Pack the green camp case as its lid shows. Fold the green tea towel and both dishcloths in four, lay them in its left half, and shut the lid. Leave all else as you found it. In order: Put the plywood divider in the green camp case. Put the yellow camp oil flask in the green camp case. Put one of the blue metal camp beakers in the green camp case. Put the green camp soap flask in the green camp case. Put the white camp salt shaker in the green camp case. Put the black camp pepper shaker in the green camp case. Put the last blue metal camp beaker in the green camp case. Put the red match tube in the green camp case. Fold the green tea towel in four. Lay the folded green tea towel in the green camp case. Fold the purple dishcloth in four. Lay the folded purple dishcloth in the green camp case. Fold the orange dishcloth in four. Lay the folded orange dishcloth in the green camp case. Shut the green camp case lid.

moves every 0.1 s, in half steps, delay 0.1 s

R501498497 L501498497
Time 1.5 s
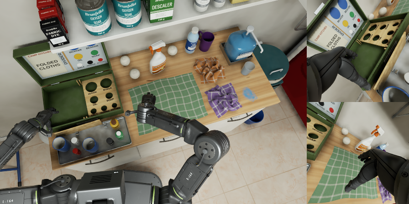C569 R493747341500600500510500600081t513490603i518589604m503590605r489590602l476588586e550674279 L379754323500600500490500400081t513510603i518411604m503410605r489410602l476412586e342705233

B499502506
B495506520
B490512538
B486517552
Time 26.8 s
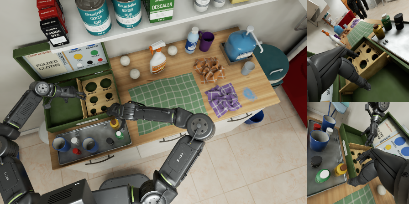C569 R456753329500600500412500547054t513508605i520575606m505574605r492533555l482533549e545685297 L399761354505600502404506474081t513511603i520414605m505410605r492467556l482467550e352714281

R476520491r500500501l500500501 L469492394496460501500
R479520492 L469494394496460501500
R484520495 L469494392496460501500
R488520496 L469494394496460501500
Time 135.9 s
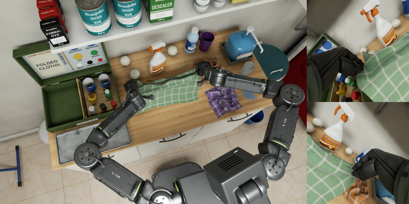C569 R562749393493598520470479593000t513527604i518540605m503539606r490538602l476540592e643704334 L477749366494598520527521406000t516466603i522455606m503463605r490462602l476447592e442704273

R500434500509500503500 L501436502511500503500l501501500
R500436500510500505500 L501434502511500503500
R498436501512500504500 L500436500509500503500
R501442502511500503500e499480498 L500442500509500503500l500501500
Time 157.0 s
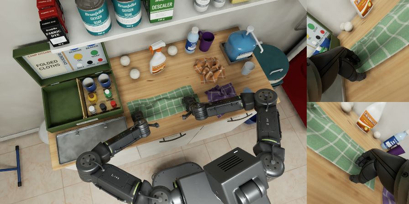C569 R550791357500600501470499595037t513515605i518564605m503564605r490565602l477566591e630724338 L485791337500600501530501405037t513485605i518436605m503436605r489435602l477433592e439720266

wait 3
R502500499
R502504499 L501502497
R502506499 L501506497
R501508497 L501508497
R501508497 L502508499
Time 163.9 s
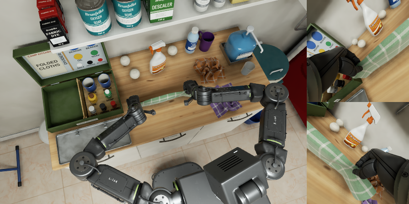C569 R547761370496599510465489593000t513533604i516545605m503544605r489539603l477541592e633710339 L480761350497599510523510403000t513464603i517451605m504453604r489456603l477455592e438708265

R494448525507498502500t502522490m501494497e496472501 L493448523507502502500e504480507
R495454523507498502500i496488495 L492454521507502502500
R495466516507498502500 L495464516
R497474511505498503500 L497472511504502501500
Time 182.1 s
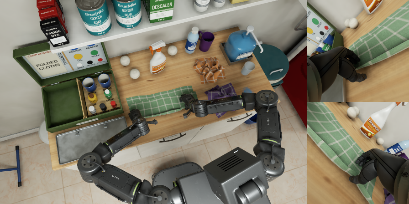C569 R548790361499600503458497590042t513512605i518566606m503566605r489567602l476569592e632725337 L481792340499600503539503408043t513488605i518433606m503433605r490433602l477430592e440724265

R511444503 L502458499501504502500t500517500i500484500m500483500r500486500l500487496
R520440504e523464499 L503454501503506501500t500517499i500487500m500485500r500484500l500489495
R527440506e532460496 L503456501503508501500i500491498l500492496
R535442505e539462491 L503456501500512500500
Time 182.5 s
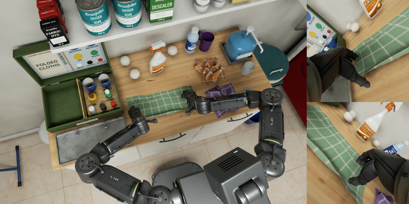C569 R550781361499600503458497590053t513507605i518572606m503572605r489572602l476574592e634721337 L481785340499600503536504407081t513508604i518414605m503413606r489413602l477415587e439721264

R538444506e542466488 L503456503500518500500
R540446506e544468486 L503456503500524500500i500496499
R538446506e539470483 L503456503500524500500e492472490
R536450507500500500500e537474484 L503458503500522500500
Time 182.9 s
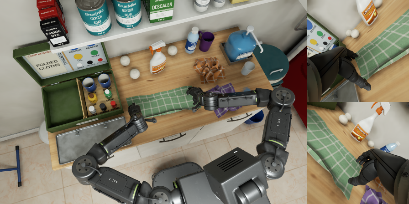C569 R557771363499600503458496590053t513507605i518572606m503572605r489573602l476574592e641714335 L482777341499600504525504403081t513511603i518413605m503411605r489410602l477412586e438718262

R533456506e531474486 L504462505500520500500
R527468504e527482487 L503472503500516500500
R519476500 L501478502500512500500
R511486501
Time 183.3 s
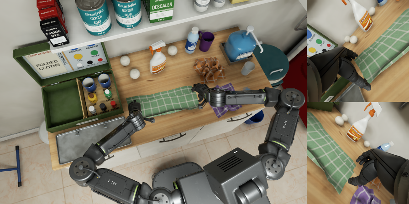C569 R562764364498600503457496590053t513507605i518572606m503572605r489573602l476574592e647710332 L482771342499600503514504401081t513511603i518412604m503411605r489410602l477412586e437714261

R504492499
hold
hold
hold
R506498498 L511500501500510500500
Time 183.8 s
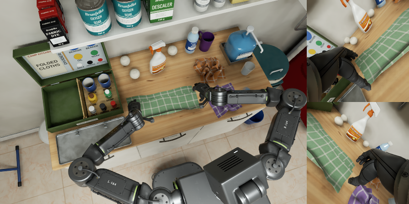C569 R563763364499600503457497590053t513507605i518572606m503572605r489573602l476574592e649709332 L482770342499600503512504401081t513511603i518412604m503411605r489410602l477412586e436713260

R510494499 L519502506500518500500
R515492501 L529504512500530500500
R520490502 L535504516500536500500
R521490501 L539504517500540500500
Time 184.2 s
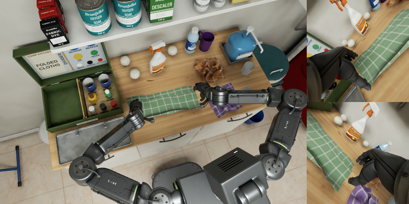C569 R564762364499600503458497590053t513507605i518572606m503572605r489573602l476574592e650709331 L484771343500600503503503400081t513511603i518412604m503411605r489410602l477412586e437713261

R521488499 L542504518500542500500e512490530
R521488499 L542506518500542500500
R521490499 L542506518500542500500
R521490501 L542506518500542500500
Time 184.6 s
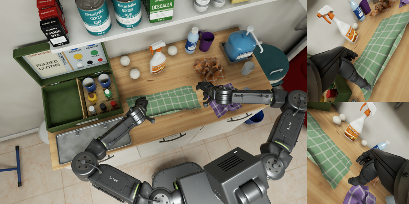C569 R568760365498600503458496590053t513507605i518572606m503572605r489573602l476574592e653708329 L492772347500600503478503403081t513511603i518412604m503411605r489410602l477412586e439712266

R521490501 L541506516499542498500
R519488500 L539506517499542498500
R521488499 L539508517500540500500
R519488500 L539510517500540500500
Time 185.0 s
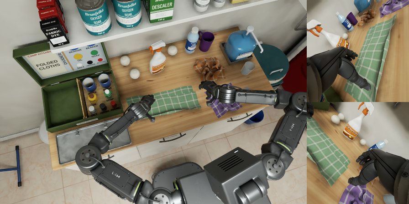C569 R571759365499600503458497590053t513507605i518572606m503572605r489573602l476574592e656707327 L499773350501600502454502411081t513511603i518412604m503411605r489410602l477412586e442711272

R521488499 L539512515500542500500
R521488499 L537514515500542500500
R520488498 L536516513500542500500
R520490498 L536516513500542500500
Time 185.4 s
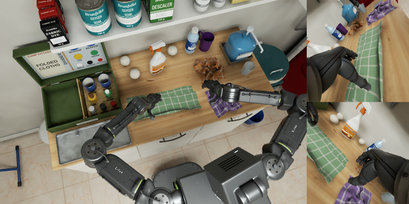C569 R575757366498600503458497590053t513507605i518572606m503572605r489573602l476574592e659707324 L505776353501600501433502426081t513511603i518412604m503411605r489410602l477412586e446713278

R520490498 L535518512500542500500
R520490498 L533518512500542500500
R520488498 L533520512500542500500e538526538
R520488498 L533520512502542499500
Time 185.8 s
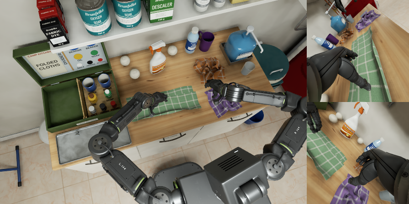C569 R578755366498600503458496590053t513507605i518572606m503572605r489573602l476574592e662706322 L512779356501600500416501445081t513511603i518412604m503411605r489410602l477412586e451717284

R520490498 L531518511502542499500
R520490496 L526518508502540499500
R519490494 L521518506500536500500
R519488494 L516518505500524500500
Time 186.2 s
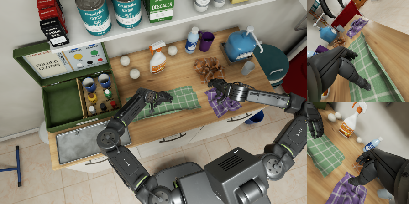C569 R582754366498600503458497590053t513507605i518572606m503572605r489573602l476574592e665706319 L517782358502600500405502468081t513511603i518412604m503411605r489410602l477412586e458722291

R519490494 L514518504
R521490493 L511522501
R519490494 L506522500
R517490494 L502522499
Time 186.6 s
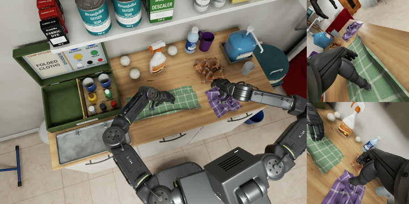C569 R586752365498600503457497590053t513507605i518572606m503572605r489573602l476574592e668706316 L520786359502600500402502479081t513511603i518412604m503411605r489410602l477412586e462726293

R515490495 L499520498
R511492496 L499516496
R510494497 L499512496
L499506498
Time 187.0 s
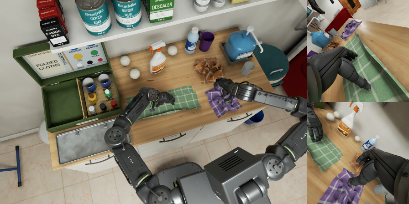C569 R589751365498600503458497590053t513507605i518572606m503572605r489573602l476574592e670706313 L520790360502600500402502479081t513511603i518412604m503411605r489410602l477412586e463728294

hold
hold
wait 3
R497500497 L497498497
hold
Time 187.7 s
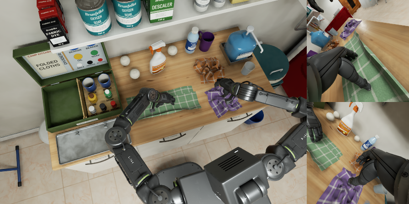C569 R589750365498600503458497590053t513507605i518572606m503572605r489573602l476574592e670706313 L520791360502600500402502478081t513511603i518412604m503411605r489410602l477412586e463728294

hold
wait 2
L499502496
L499506498
L499508498
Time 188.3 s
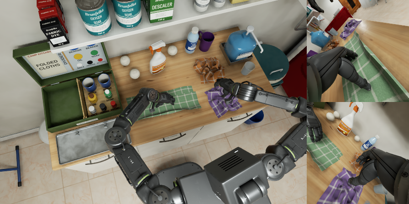C569 R589751365498600503458497590053t513507605i518572606m503572605r489573602l476574592e670706313 L520791360502600500402502478081t513511603i518412604m503411605r489410602l477412586e463728294

L499510498
L501508496
L501508496
L499508496
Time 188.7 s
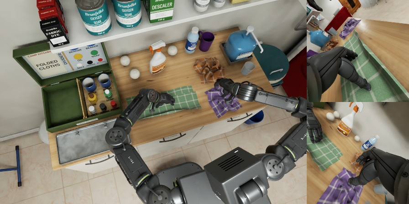C569 R589751365498600503458497590053t513507605i518572606m503572605r489573602l476574592e670706313 L520793360502600500402502478081t513511603i518412604m503411605r489410602l477412586e464729294

L499508498
Lm501499500
Lt501499500
hold
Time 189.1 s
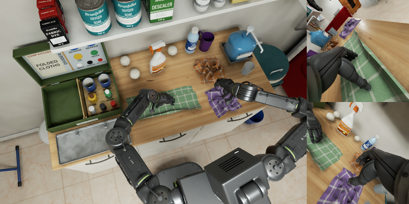C569 R589751364498600503458496590053t513507605i518572606m503572605r489573602l476574592e670706313 L520793360502600500402502478081t512511603i518412604m503411605r489410602l477412586e464730294

L499506496
Lt500498501
R499498498 Lm500499501
hold
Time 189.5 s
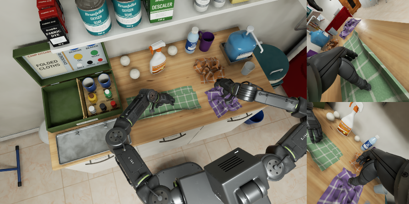C569 R589751364498600503458497590053t513507605i518572606m503572605r489573602l476574592e670706313 L520793360502600500402502478081t513511603i518412604m503410605r489410602l477412586e464730293

hold
hold
Lt500495502i500505501m500505501r500505500l500503502
Li500505501m500505500
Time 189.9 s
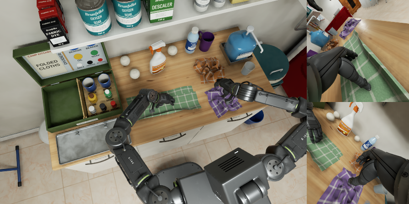C569 R589751364498600503458497590053t513507605i518572606m503572605r489573602l476574592e670706313 L520793360502600500402502478081t513511603i518412605m503410605r489410602l477412586e464730293

Lt500494501i500504500r500505500l500503502
L499506498m500505500r500505500l500504502
Lt500496501m500506500r500505500l500504502
Lt500491501i500500499r500505500
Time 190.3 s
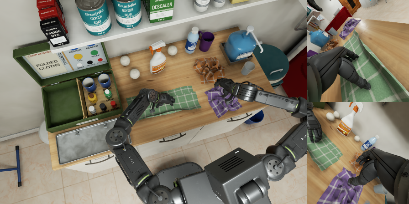C569 R589751364498600503458497590053t513507605i518572606m503572605r489573602l476574592e670706313 L520793360502600500402502478081t512509603i518417606m503413605r490418602l477417588e464730294

Li500500499m500506500r500505500l500503501
Li500500499m500506501r500505500l500503501
Lt501492501i500495499m500506501r500505500
Lt501492501m500506501r500505500l500505502
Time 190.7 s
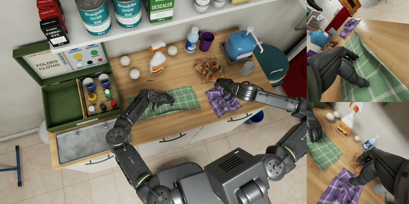C569 R589751364498600503458497590053t513507605i518572606m503572605r489573602l476574592e670706313 L520793360502600500402502478074t512504604i518418606m503418605r490424602l477421590e464730294

Lr500505500l500510502
L499506496t500492501m500505500r500505500
Lm500505500r500505500
Lm500505500r500505500l500503500
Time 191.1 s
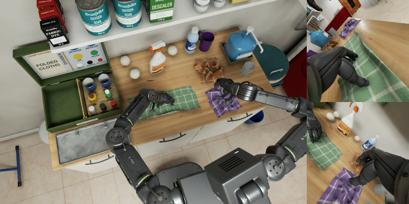C569 R589751364498600503458497590053t513507605i518572606m503572605r489573602l476574592e670706313 L520793360502600500402502478073t512502604i518414605m503420605r490430602l477431592e464730294

Lm500505500r500505500l500503500
Lm500506500r500505500l500503500
L499506498500500500500t501498500r500505500l500503500
Lm500505501r500505500l500504500
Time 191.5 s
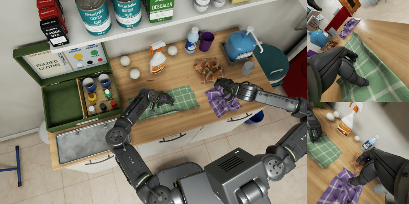C569 R589751364498600503458497590053t513507605i518572606m503572605r489573602l476574592e670706313 L520793360502600500402502478070t512502604i518414605m503424605r490434602l477434592e464730294

Lm500505501r500505500
L497506497m500505501r500505500l500504500
Lm500505500r500506500l500504500
Lm500505500r500506500l500504500
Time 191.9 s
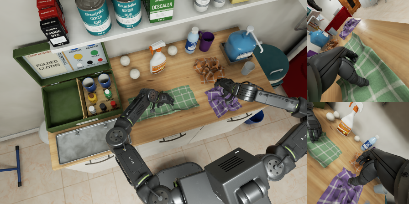C569 R589751364498600503458497590053t513507605i518572606m503572605r489573602l476574592e670706313 L520793360502600500402502478069t512502604i518414605m503427605r490438603l476439592e464730294

Lm500505500r500506500l501505500
Lm500505501r500506499l501506500
Lm500505501r500506499l500506500
Lm500505500r500506499l500506500
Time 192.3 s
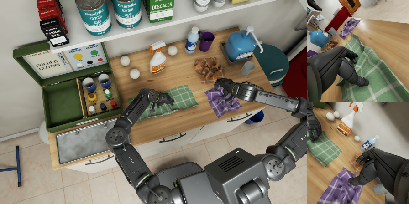C569 R589751364498600503458497590053t513507605i518572606m503572605r489573602l476574592e670706313 L520793360502600500402502478066t512501604i518414605m503432605r490444602l477445592e464730294

Lm500505500r500505500l500506500
Lm500505500r500505500l500506500
Lr500505500l500506499
L499508496m501504501r500505500l500506499
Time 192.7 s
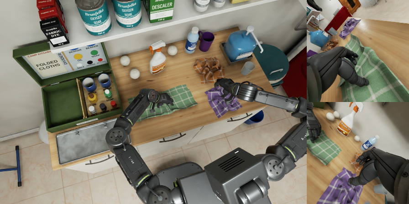C569 R589751364498600503458497590053t513507605i518572606m503572605r489573602l476574592e670706313 L520793360501600500402502478063t512501604i518414605m503437605r489449602l477453592e464730294

Lm501504501r500506500l500506500
L499506496m500504501r500506500
Lm500504501r500506499
Lm500504501r500506499
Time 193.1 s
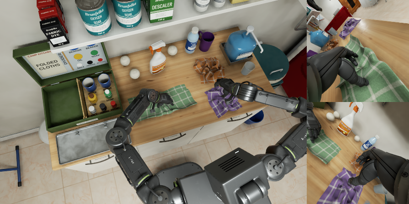C569 R589751364498600503458497590053t513507605i518572606m503572605r489573602l476574592e670706313 L520793360502600500402502478061t512501604i518414605m503442605r489455603l476459592e464730294

Lm500504500r500506499
Lm500504500
L497508497m500504501
Lm500504501
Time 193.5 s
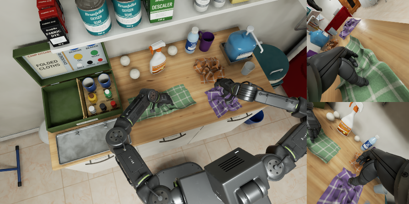C569 R589751364498600503458497590053t513507605i518572606m503572605r489573602l476574592e670706313 L520793360501600500402502478058t512501604i518414605m503447605r489461602l476460592e464730294

L497506497m500504501
Lt500493501i500501500m500499500r500481501l498487501
Lt500488501i500504501m500500499r500474500l500474500
Lt501485500i500504501r501478500
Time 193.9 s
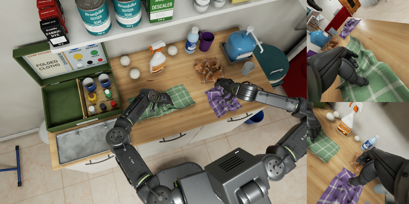C569 R589751364498600503458497590053t513507605i518572606m503572605r489573602l476574592e670706313 L520793360502600500402502478056t512501604i517416606m503449605r488452603l475453593e464730294

Lm500501500
Lt501487500i500503500m500502500r501498500l501497499
Lt501488500i500504500m500504500r500502500l501502499
Lt501489500i500505500m500504500r500503500l501503500
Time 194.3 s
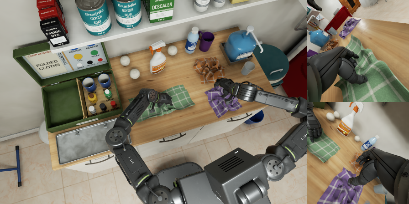C569 R589750364498600503457497590053t513507605i518572606m503572605r489573602l476574592e670706313 L520793360501600500402501478046t513493604i517419607m503450604r490437602l476435592e464729294

Lt501490500i500504500r500503500l500503500
Lt501491499i500504499m500503500r500503500l500503500
Lt500492499
Lt500492499i500505499m500503500r500502500l500502500
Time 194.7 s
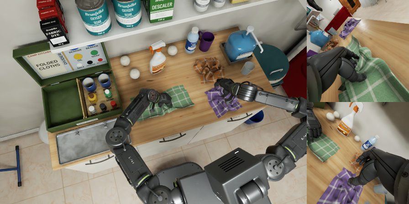C569 R589751364498600503458497590053t513507605i518572606m503572605r489573602l476574592e670706313 L520793360502600500402502478036t513486604i517421607m503454604r490440602l477439592e464730294

L499506496t500492499i500506499m500504499r500503500l500503500
Lt500492499i500506499r500504500l500504500
Lt501492499i500505500m500504500r500504500l500504500
L501506497t501491499i500505500m500504500r500504500l500504500
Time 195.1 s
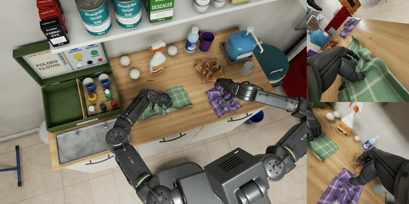C569 R589751364498600503458497590053t513507605i518572606m503572605r489573602l476574592e670706313 L520793360501600500402501478029t513483604i517427605m503458604r490444602l477443592e464730294

Lm500505500r500503500l500503500
Lt500492499i500505500m501505499r500503500l500503500
Lt500491499i500505500r500503500l500503500
Lt500491499i500504500m501505499r500503500l500503500
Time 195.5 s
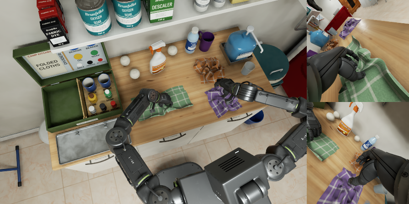C569 R589750364498600503458496590053t513507605i518572606m503572605r489573602l476574592e670706313 L520793360501600500402501478023t513481604i517430606m503460605r490448602l477447592e464730294

Lt500490498i500504499r500503500
L499508496t500490498i500504500l500502500
Lt500491498i500504500r500503500l500503500
Lt500491498
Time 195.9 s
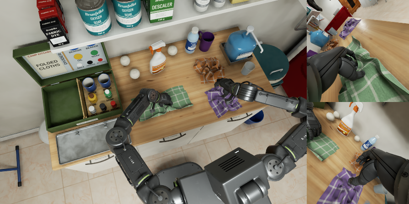C569 R589751364498600503458497590053t513507605i518572606m503572605r489573602l476574592e670706313 L520793360501600500402502478018t513479604i517434605m504462605r490451602l476450592e464730294

Lt500490498
L496506495i500502500r500501500l501501500
Lt500490498i500503500r500501500
Lt500490498l500501500
Lt500490498r500502500l500502500
